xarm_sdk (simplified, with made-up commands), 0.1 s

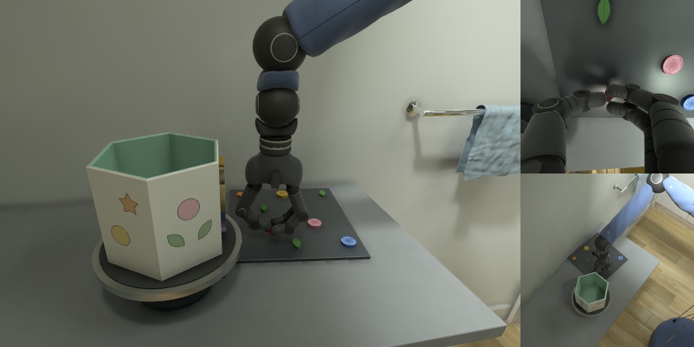R 779 -186 34, 0 0 -100, -53 -85 0, 0, tips 0 -12 159, 15 8 161, -15 10 160. Camera 346 129 408, 76 -50 -42, -54 -84 2
arm.set_servo_cartesian([779.2, -185.5, 34.2, -179.9, 0.0, -31.8])
arm.set_gripper_position(0)
arm.move_thumb(0.0, -12.5, 158.9)
arm.move_index(15.2, 8.4, 160.7)
arm.move_middle(-15.2, 9.9, 160.5)

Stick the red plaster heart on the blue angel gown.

arm.set_servo_cartesian([775.3, -181.7, 38.7, -175.6, 4.1, -30.6])
arm.move_thumb(0.0, -10.1, 157.3)
arm.move_index(15.2, 4.7, 158.7)
arm.move_middle(-15.2, 7.8, 159.1)
